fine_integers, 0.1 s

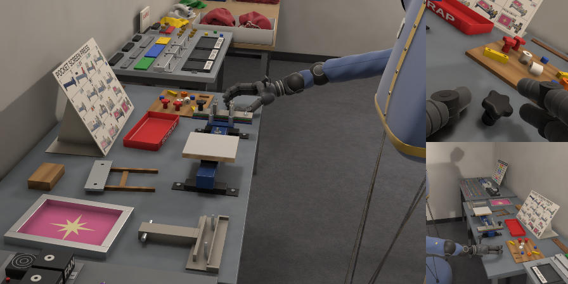R 586 -661 33, 92 26 -31, 36 -87 34, 50, tips 0 -39 176, 15 31 178, -15 37 178. Base. Camera 476 1348 801, 8 -90 -42, -99 -11 5
58593,-66074,3348,23653,7940,18168,5025,0,-3890,17646,1517,3093,17777,-1517,3677,17775,0,0,0

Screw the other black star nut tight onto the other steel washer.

58594,-66076,3351,23647,7941,18170,5244,0,-3838,17674,1517,3593,17759,-1517,3652,17781,-5,0,1
